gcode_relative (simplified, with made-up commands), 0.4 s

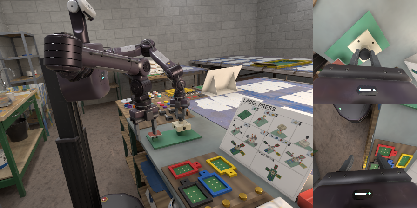R 353 -291 210, 0 0 -100, 82 57 0, 70. L 537 87 126, 0 0 -100, 90 -43 0, 32. Base. Camera 428 -1051 575, -3 96 -29, 100 0 -9

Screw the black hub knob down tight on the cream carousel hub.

T2 G91 G1 X0.1 Y-0.1 Z-0.3 A0.4 B0.2 C-51.3 S20.3
